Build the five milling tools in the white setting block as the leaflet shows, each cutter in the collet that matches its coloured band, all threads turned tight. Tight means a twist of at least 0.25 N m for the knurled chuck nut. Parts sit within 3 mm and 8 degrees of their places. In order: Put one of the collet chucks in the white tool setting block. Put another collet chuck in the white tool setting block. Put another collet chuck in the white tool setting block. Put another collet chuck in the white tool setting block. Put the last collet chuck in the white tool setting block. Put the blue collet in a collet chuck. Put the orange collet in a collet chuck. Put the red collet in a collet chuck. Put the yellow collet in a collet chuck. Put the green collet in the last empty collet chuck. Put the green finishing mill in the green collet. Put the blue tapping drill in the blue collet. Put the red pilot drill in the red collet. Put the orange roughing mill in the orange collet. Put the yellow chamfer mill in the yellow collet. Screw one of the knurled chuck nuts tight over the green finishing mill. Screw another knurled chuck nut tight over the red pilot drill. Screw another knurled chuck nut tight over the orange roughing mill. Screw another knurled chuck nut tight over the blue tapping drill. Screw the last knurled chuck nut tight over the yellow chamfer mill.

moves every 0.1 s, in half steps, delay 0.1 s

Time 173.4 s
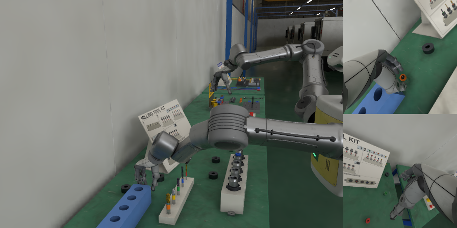C515 R566573649500600500440500580104t509490633i525612635m507613635r489613631e671522620 L475644518500600500576500435035t514475634i525423635m507424635r489457571e538558431

L502508501
hold
hold
Lt500499500m500501500
L503498497t501495500i500503500m500505500
Lt501492500i500507500m500508500
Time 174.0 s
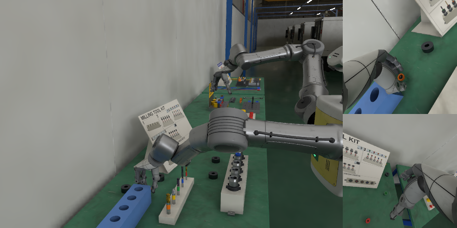C515 R566573649500600500440500580104t509490633i525612635m507613635r489613631e671522620 L475645519500600501576500435033t515474634i525424635m507425635r489457571e537559432

Lt502490500i500510500m500510500
Lt502490500i500510500m500510500
Lt500497500i500509500m500505500
Lt500503500i500504501m500499500
Lt500496499i500500499m500503499
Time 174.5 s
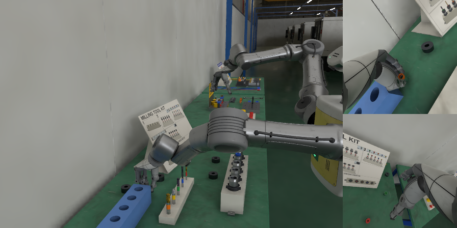C515 R566573649500600500440500580104t509490633i525612635m507613635r489613631e671522620 L475645518500600501576500435017t516467635i526435636m507434636r489457571e537559432

Lt501487496i499501498m500505497r500500498
Lt502485496i499502498m500507497r500500497
L502496499t501487496r500500497
L502482499500502500500t501489497i499505499r500500497
L503464497500506500500t501489497r500500497
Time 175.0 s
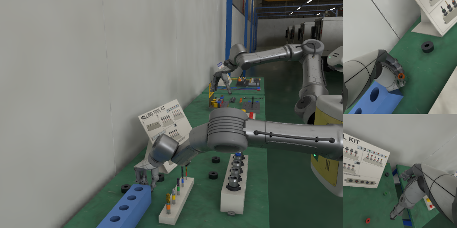C515 R566573649500600500440501580104t509490633i525612635m507613635r489613631e671522620 L475644519500600501576500435014t516464634i525434635m507434635r489456568e538558432

L505438497500514500500t501488497r500500497
L511416499500524500500t501488496m499508497r500499497
L520400501500532500500t501487496i499506498r500499497e513442491
L532396502500536500500t501485496i499507498m499509497r500499497
L552400505500536500500t501484495m500509496r500499497
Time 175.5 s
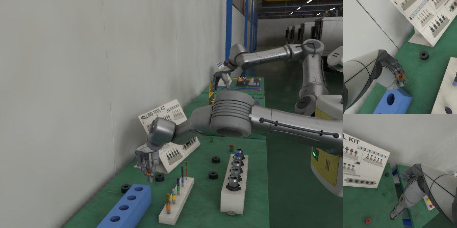C515 R566573649500600500440501580104t509490633i525612635m507613635r489613631e671522620 L478623519500600501560501420014t516464634i525434635m506435635r489455563e540545428

L570414508500536500500t501484495
L590438511498536499500t501484495r500499499e511472474
L602458512499536498500t501484495r500499499e510476478
L610478514501538498500t501484495e507486481
L614488515501538498500t501484495e504494485
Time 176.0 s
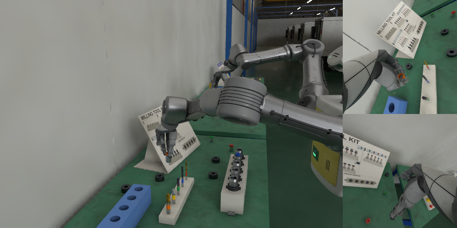C515 R566573649500600500440501580104t509490633i525612635m507613635r489613631e671522620 L501609522499600500530501405014t516464634i526434635m507435635r489454560e544537419

L614492515499536498500t501484495e503498488
L614494515499536498500t501484495e502498494
L614494513501536498500t501484495e501500498
L614492513501536498500t501484495e499502504
L614494513499536498500t501484495e497504510
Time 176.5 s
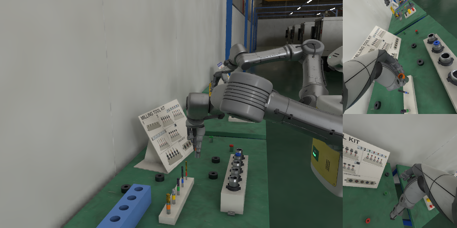C515 R566573649500600500440501580104t509490633i525612635m507613635r489613631e671523620 L531607526499600500498500400014t516464634i526434635m507435635r489454560e545534417

L614494515499538498500t501484495e495504517
L614498515501538498500t501484495e494506521
L612502515501536498500t501484495e495506528
L598512513501532498500t501484495
L578522510501526498500t501484495
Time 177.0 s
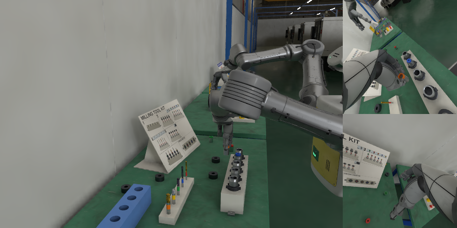C515 R566573649500600500440501580104t509490633i525612635m507613635r489613631e671523620 L559607530500600500466500406014t516464634i526434635m507435635r489454560e544534423

L548528504501518498500t501484495
L523528500501510498500t501484495
L509518498t501484495
L505506497500502500500t501484495
Lt501484495
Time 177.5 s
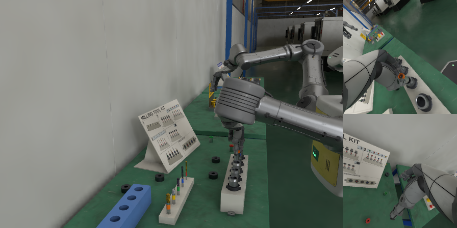C515 R565573649500600500440501580104t509490633i525612635m507613635r489613631e671523620 L565613531500600500457500409014t516464634i526434635m507435635r489454560e543538425

L502498499t501484495
Lt501484495
Lt501484495
Lt501484495
L502502499502500501500t501484495
L502506499504500499500t501485495
